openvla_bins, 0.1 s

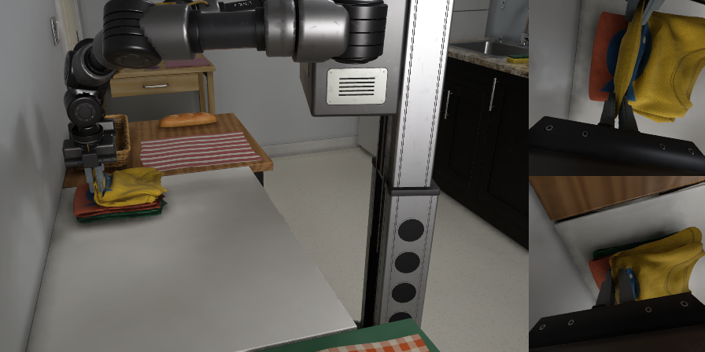R -435 -25 1294, 4 97 25, 96 -11 25, 8. L -399 24 1179, -4 85 53, 96 -11 24, 8. Base. Camera 574, -2 -92 -40

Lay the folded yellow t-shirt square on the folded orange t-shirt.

128 128 128 128 129 128 13 128 128 128 128 127 128 9 128 128 128
